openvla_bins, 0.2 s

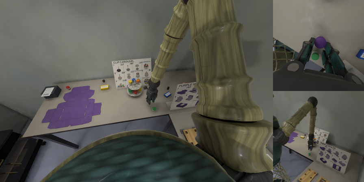R 128 89 839, 0 65 76, 85 -40 35, 33. Base. Camera 781, 0 -65 -76

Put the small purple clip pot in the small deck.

113 102 113 129 134 136 66 128 128 128
